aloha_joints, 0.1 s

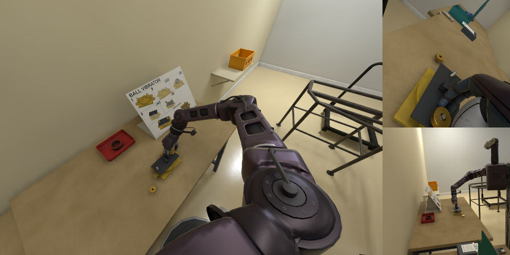R joints 72 48 -102 83 123 -54 -86, 454 -159 60, 0 0 -100, -21 98 0, 32, tips 12 17 104, 21 62 106, 6 62 106, -8 35 48, -18 35 44. Torso joints 772. Base. Head -34 49. Camera 116 -47 640, 54 -37 -75, -56 -83 0
[1.263, 0.832, -1.780, 1.441, 2.138, -0.942, -1.509, 0.40, 0.012, 0.017, 0.104, 0.021, 0.062, 0.106, 0.006, 0.062, 0.106, -0.008, 0.035, 0.048, -0.018, 0.035, 0.044, 0.772, 0.000, 0.000, 0.000, -0.600, 0.849]

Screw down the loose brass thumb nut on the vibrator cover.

[1.264, 0.832, -1.780, 1.442, 2.138, -0.942, -1.507, 0.43, 0.012, 0.015, 0.105, 0.020, 0.064, 0.106, 0.006, 0.064, 0.106, -0.008, 0.034, 0.052, -0.018, 0.033, 0.047, 0.772, 0.000, 0.000, 0.001, -0.597, 0.848]
